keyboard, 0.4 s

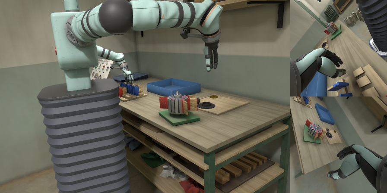R 228 133 814, 0 100 1, 48 0 88, 52, tips 13 7 105, 17 72 105, 4 72 105. L -147 334 1623, 1 100 1, -69 0 72, 16, tips 13 -25 105, 18 -53 105, 4 -54 105. Base. Camera 1286, -2 27 96, 100 8 0

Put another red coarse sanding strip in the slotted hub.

L> a40 f11 w64 e7
